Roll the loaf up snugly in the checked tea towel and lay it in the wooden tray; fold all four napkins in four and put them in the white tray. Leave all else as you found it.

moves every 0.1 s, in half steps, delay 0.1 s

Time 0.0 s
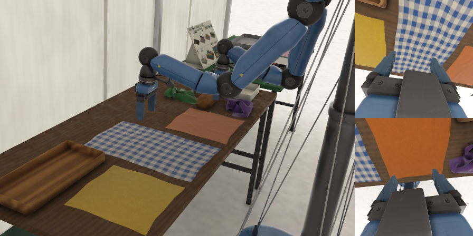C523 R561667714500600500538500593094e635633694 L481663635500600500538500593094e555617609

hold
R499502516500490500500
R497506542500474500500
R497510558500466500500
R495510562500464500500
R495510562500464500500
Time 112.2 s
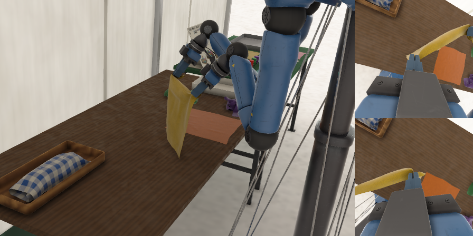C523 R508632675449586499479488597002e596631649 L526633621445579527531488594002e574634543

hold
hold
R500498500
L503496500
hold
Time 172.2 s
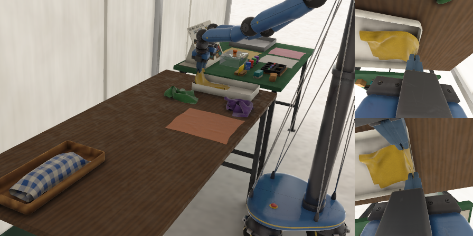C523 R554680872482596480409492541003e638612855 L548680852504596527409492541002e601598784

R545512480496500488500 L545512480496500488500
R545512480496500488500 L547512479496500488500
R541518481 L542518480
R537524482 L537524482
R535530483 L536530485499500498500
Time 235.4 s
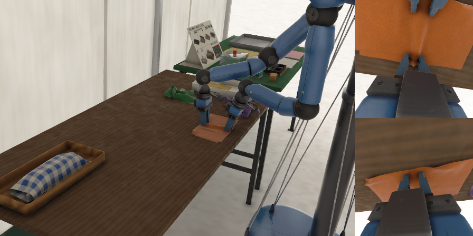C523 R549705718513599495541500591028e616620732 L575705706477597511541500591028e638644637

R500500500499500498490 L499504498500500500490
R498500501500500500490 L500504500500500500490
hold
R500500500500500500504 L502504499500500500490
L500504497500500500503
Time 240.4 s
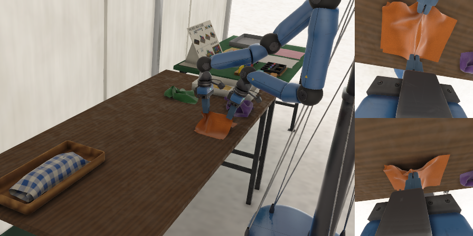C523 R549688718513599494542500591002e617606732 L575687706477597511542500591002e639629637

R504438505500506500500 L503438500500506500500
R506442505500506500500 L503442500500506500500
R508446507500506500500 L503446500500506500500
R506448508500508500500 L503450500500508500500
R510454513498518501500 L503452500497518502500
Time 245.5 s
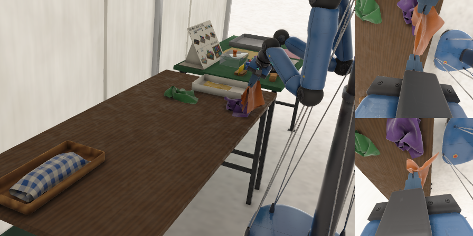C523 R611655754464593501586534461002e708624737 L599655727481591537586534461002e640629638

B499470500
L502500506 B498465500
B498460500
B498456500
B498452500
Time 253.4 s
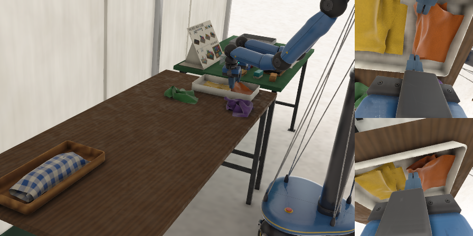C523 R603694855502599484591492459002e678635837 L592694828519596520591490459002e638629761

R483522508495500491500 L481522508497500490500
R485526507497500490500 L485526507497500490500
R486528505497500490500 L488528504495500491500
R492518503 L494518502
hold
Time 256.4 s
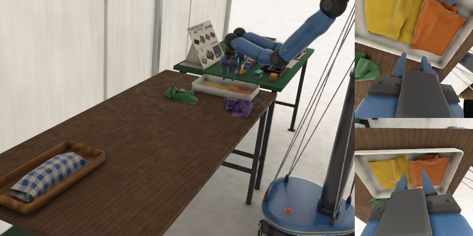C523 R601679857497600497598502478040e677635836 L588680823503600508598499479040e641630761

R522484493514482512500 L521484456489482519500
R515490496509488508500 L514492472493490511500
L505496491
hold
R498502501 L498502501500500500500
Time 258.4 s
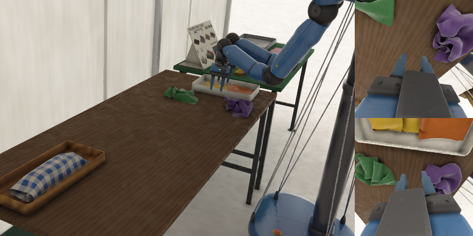C523 R574677802491600504599510487040e655639779 L561677763494600503599506487040e617635703

B502524500
B501512500
hold
hold
hold
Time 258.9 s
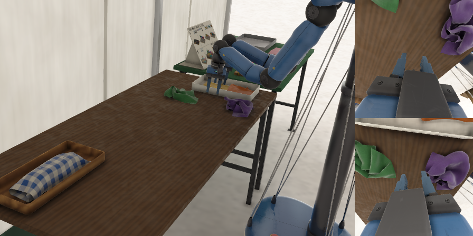C523 R572677797491599504599510487040e651639773 L559677757494600503599507487040e614635697

hold
hold
R499498496500498500500 L501500494500498500500 B500500500
R508500501502490499500 L511502494502484499500
R518504507500482497500 L524502494502470499500
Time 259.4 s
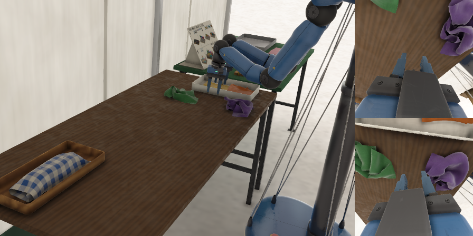C523 R572677797491600504599509491040e652639773 L559678757494600503600506492040e615635697

R522506508500478497500 L531504494502466499500
R519504505500476497500 L531506491502466499500
R517504502500476497500 L528506491502464499500
R516506501502478499500 L525506490502464499500
R517508502502478499500 L525506493502466499500
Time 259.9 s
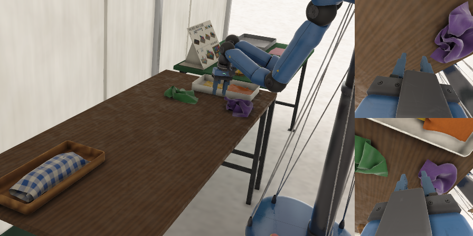C523 R577679798492600503599507513040e656640773 L567679755494600502596505526040e620638693

R517508502500476497500 L526508495502466499500
R514508502500476497500 L526508498502464499500
R513508500502476496500 L525510496502464496500
R513508497502478496500 L524510494503466498500
R512510496500478497500 L522508496502466499500
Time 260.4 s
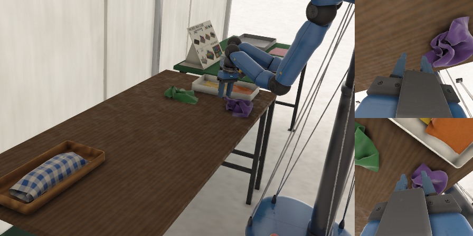C523 R581681799495600502594504535040e658641773 L574682754495600502582503557040e624640690

R512510496500476497500 L523510497500466497500
R512510496500476497497 L524510499500468497497
R509510495499478498500 L524512499500470497500
R509512495499478498496 L523514500499470498496
R511514494500476497500 L524514502499470498500
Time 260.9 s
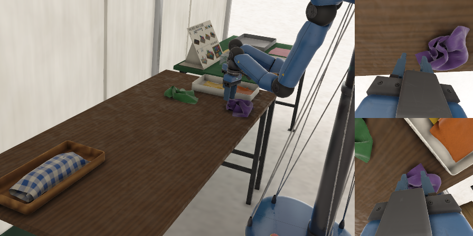C523 R584685797497600501584502555036e660642772 L581685754496600501561502579040e627641688

R509514493500476497500 L522514503500470497500
R508516494499478498500 L522514503500470497500
R508516494499478498500 L522516503500470497497
R509516493500476497500 L522516506500470497500
R507516492500476497496 L522518506500470497500
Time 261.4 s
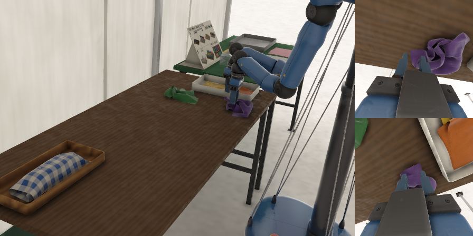C523 R587689796499600500569501572036e663642771 L587689755499600500535500594033e629642687

R505518491499478498500 L522518506500470497500
R505518491500480500500 L519516505500472497500
R505510494502486499500 L511510504500482500500
hold
hold
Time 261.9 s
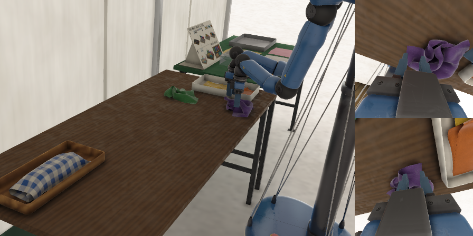C523 R588692794500600501557500582032e664643770 L591693756499600500516500599033e630642687

R498500501
hold
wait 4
R502498499 L503498500
hold
hold
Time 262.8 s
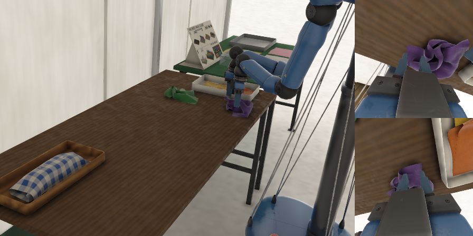C523 R588692794500600501558500582032e664643770 L591693756500600500516500599033e630642687

hold
R501516502 L500514500
R501532502 L500530500500500500497
R503536500 L502536499
R500536500498500501500 L503536500
R500536500 L503536500502500499500
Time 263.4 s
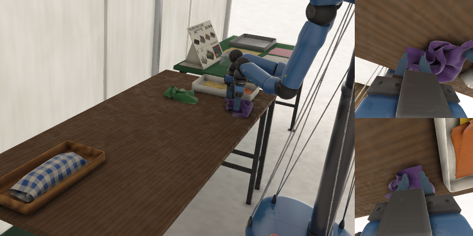C523 R588699794500600500558500582032e664643770 L591699756500600500516500599033e631642686

R500532500 L502534499
R500522500 L502522499
R500512500 L500510500
R500508500 L500506500
R503508500 L500506500
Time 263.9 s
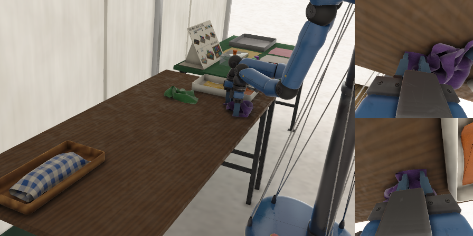C523 R588705794500600500558501582032e664643770 L592705756500600500516500599030e631642686

R503508500
R500508500500500497490 L500504500499500498490
L500504503499500498490
R500508497500500500490 L501504504500500500490
R499508496 L501504504500500500490
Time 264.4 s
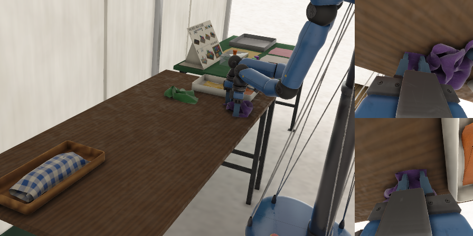C523 R588705794500600499557501582032e664643770 L592706756500600500516500599020e630642687

R498508497502500499490 L501504504500500500490
R499508498502500499490 L501504504
R500508497502500499490 L501504504500500500491
R500508497502500499494 L501504504499500498495
R500508497500500500495 L501504504
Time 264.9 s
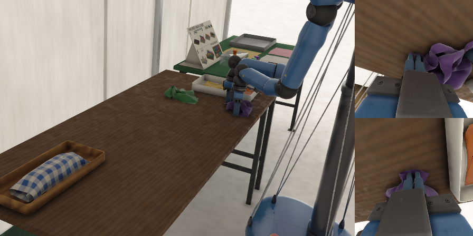C523 R587705793500600500558500582005e663643770 L592706757500600500516500599002e630642688

R500508497
L501504502
hold
hold
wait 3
R502488499 L496484498
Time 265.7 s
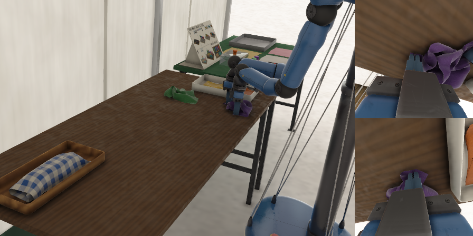C523 R587705793499600499558501582003e663643770 L592706758500600500516500599002e630642688

R502468499 L492464496
R500458500 L489454496
R502456499 L491454492501500502500
R503454498502496503500 L490456487502504506500
R504456495506492508500 L487458483502508509500
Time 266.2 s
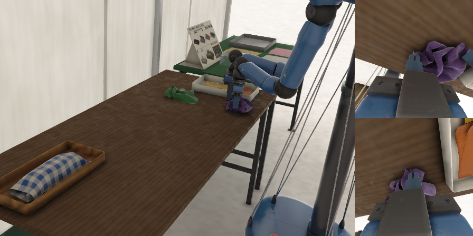C523 R587695793499600500557501582002e664643770 L589694756499600501518499598002e630642686

R508458491507488509500 L483458478503510510500
R516460488505488509500 L482458473503512510500
R521460484505490509500 L483460468503512510500
R522460480506490508500 L480460465503512510500
R526462478506488508500 L478460459503510510500
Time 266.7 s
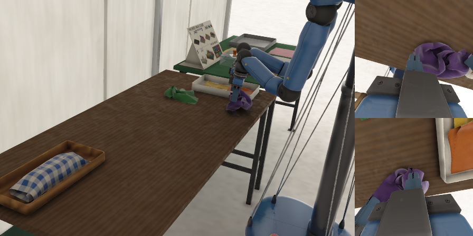C523 R592683789489599505548500588002e673645767 L584683748489599505528498596002e633644680

R526466478505490509500 L478462459503510510500
R517480487502494506500 L488478474501506507500
R506494495 L497494492
hold
hold
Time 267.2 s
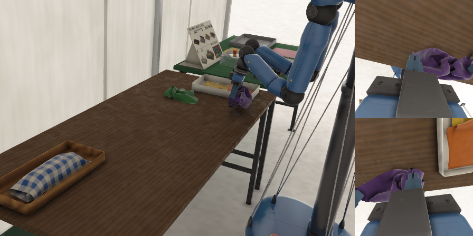C523 R595678786484599507543501590002e678645765 L582678742484599507533499595002e634644676

hold
hold
hold
hold
hold
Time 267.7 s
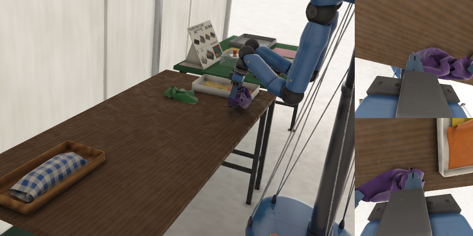C523 R595678786485599507543501590002e678645765 L582678742484599507533499595002e634644676

hold
R500494500 L500494500
R500480500e500482500 L500482500e502482499
R502464499e502464499 L500466500e502464499
R502454499e500456500 L502454499e500456500
R502450499e497458500 L502448499e498458501
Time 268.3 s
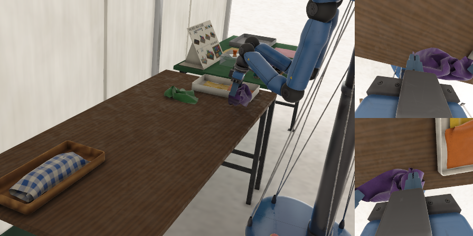C523 R595673786485599507543501590002e678639765 L581672743484599507533499595002e634638677

R500452500e497460500 L500452500e498460501
R498460501e500460500 L500460500e500460500
R498460501e500460500 L500460500e502460499
R500458500e500460500 L500460500e500460500
R502460499e502460499 L500462500e502460499
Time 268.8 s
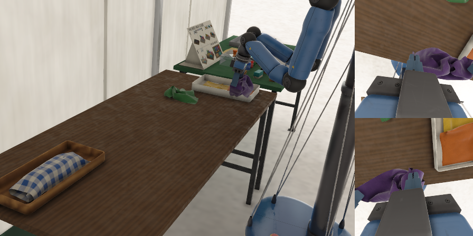C523 R595660786485599507543501590002e678628765 L581659743484599507533499595002e634627677

R502468499e504460499 L500468500e502460496
R500482500e504468499 L502480499e504470495
hold
L500500500
hold
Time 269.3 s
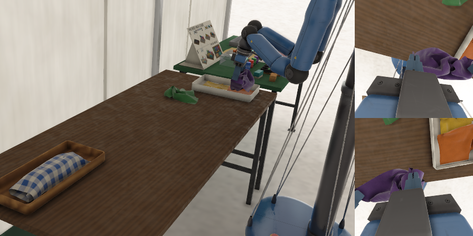C523 R595655786485599507543501590002e678621765 L582654742484599506533499595002e635621676

hold
hold
hold
hold
R502498499 L494500489
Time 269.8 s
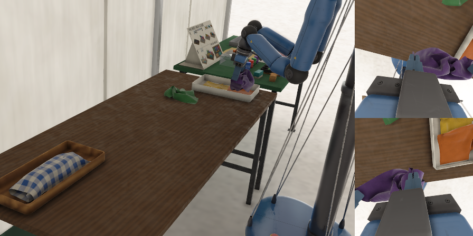C523 R595655786485599507543501590002e678622765 L582654743484599506533499595002e634621676

R503500498 L487500477
R503500498 L484498472
R503498498 L485498474
R504498499 L485500474
R504500499 L486500475
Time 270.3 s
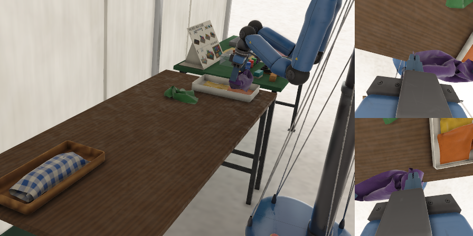C523 R596654785485599507543501590002e679622765 L578654736484599507533499595002e635621673

L493500485
L499498496
hold
hold
hold
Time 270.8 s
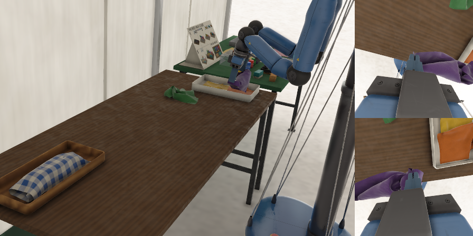C523 R596655785485599507543501590002e680622765 L577654734484599507533499595002e636621673

L500500500
hold
hold
hold
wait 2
L496500488
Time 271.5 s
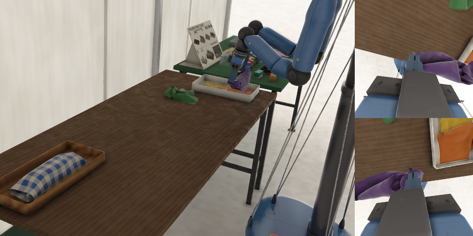C523 R596655785485599507543501590002e679622765 L577654734484599506533499595002e636621673

L489500476
L488498471
L490500470
L491500472
L489498476
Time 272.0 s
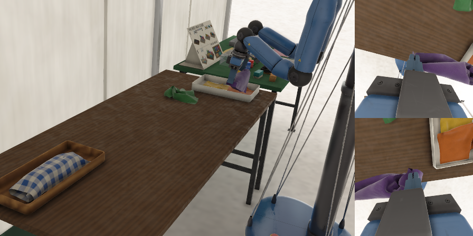C523 R596655785485599507543501590002e679622765 L574654727484599507533499595002e637622670

L493500485
hold
hold
hold
hold
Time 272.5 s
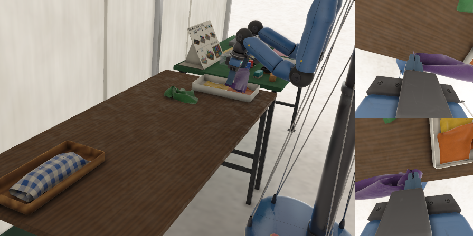C523 R596655785485599507543501590002e679622765 L573654725484599507533499595002e638622669

hold
hold
hold
hold
hold
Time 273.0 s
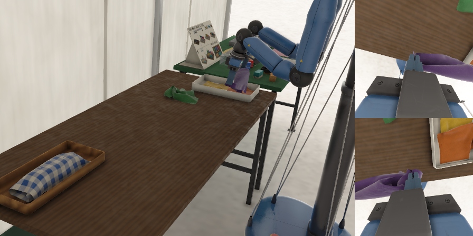C523 R596655785485599507543501590002e679622765 L573654725484599507533499595002e638622669

hold
hold
hold
hold
hold
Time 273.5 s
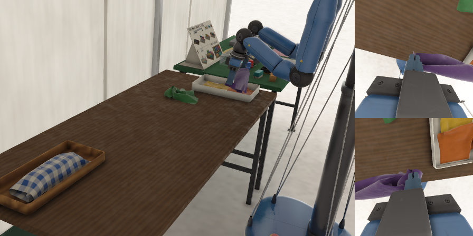C523 R596655785485599507543501590002e679622765 L573654725484599507533499595002e638622669

hold
hold
hold
hold
L495498486
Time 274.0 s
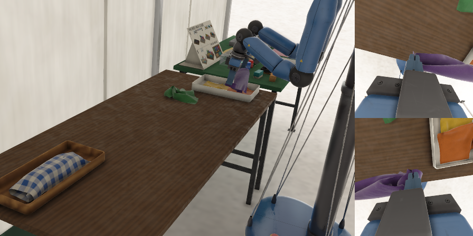C523 R596655785485599507543501590002e679622765 L573654725484599507533499595002e638622669

L489498473
L487500467
L487500467
L485498468
L488500471
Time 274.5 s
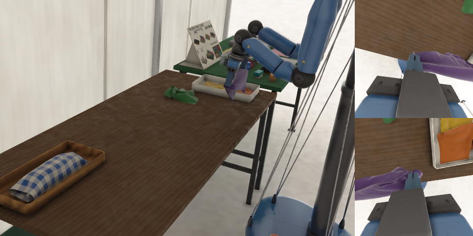C523 R596655785485599507543501590002e679622765 L569654717484599507533499595002e639622667

L494500482
L497500492
hold
hold
hold
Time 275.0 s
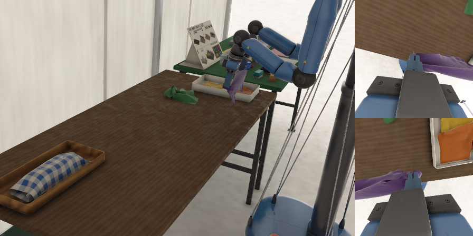C523 R596655785484599506543501590002e679622765 L568654714484599507533498595002e640622667

hold
hold
hold
hold
hold
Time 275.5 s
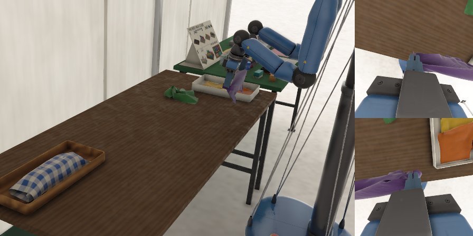C523 R596655785484599506543501590002e679622765 L568654714484599507532498595002e640622667

hold
hold
hold
hold
hold
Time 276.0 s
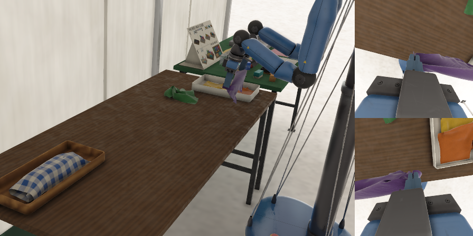C523 R596655785484599506543501590002e679622765 L568654714484599507532498595002e640622667

hold
hold
hold
hold
hold
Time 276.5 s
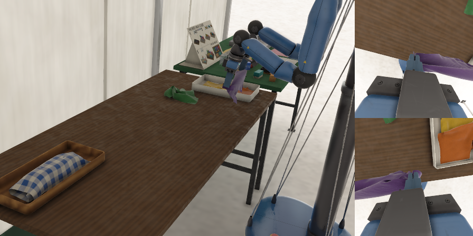C523 R596655785484599506543501590002e679622765 L568654714484599507532498595002e640622667

hold
hold
hold
hold
R500516500503496500500 L498518501498504501500
R499534498503492500500 L498536504498506501500
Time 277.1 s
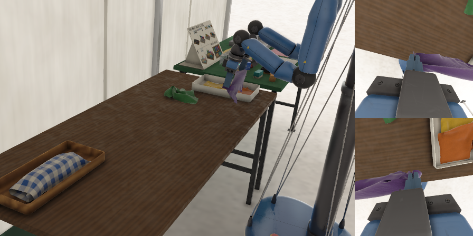C523 R596656785484599507542501591002e680622765 L568655715484598507533499594002e640622667

R496546498502492499500 L495548506498508501500
R493550501502494499500 L488554507498508501500
R482560506500496497500 L479562509497504500500
R472570509499498496500 L470570513496502495500
R460572513498498494500 L461574515495502494500
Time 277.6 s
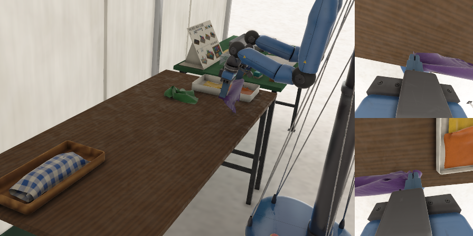C523 R592671785486599506538500593002e678622765 L564671717486599506538500593002e637622668

R455572517498500494500 L457572516496500495500
R456564519499500496500 L457564516498500494500
R461556515499500496500 L460554513498500494500
R464548513498500494500 L464548513498500497500
R467544513498500494500 L466544511498500497500
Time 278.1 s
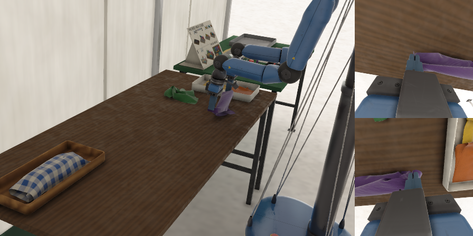C523 R581689789492600503538500593002e663619769 L553689721492600504538500593002e625619676

R470540513499500496500 L467540510496500495500
R471538512499498496500 L469538509496500495500
R475534510498498494500 L473534508498500494500
R479530509498500494500 L478530507498500494500
R483526508498500494500 L481526505496500495500
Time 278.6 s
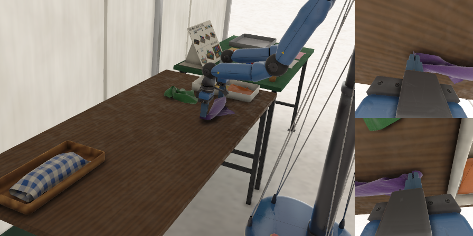C523 R573699791497600501538500593002e648613773 L545699723498600501538500593002e611614683

R486522505498500494500 L487522503496500495500
R492512503 L493512501
hold
hold
hold
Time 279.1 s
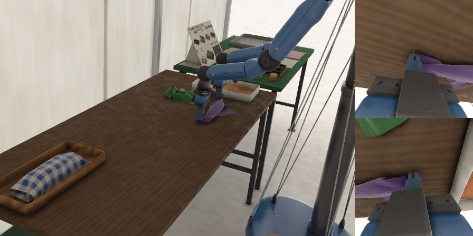C523 R571702792500600500538500593002e642610774 L543702724500600500538500593002e606611686

R502500503500500500515
R502500506500500500532 L500500500
R501500507
R502494506
R501474502
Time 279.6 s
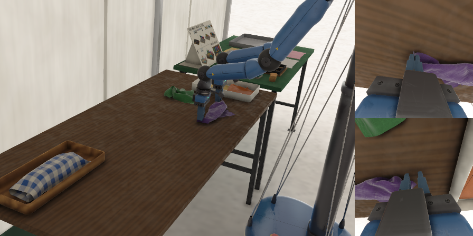C523 R571701793500600500538500593034e643610775 L543702724500600500538500593002e607611686

R506454498
R508446497
R511450494500502500500
R510470490500516500500
R511492484500530500500
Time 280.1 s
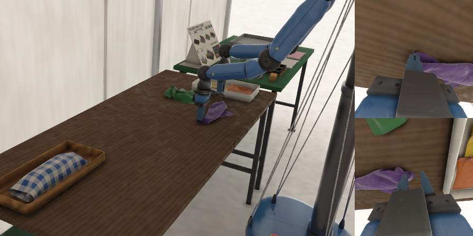C523 R574689792499600500542500591034e650614773 L543702724500600500538500593002e606611686

R514500472500536500500
R515502461500536500500
R518502451500536500500
R522504440500538500500
R525508430500538500500
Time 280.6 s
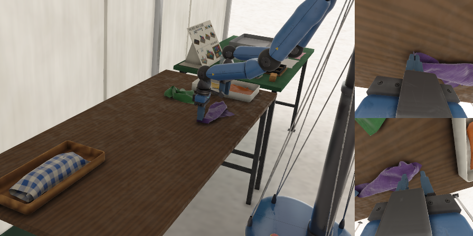C523 R578690780500600501571500570034e656617768 L543702724500600500538500593002e606611686

R524510423500536500497
R525512415498536501500
R525514418498534501500
R518510448499520498500
R507504482499506498500
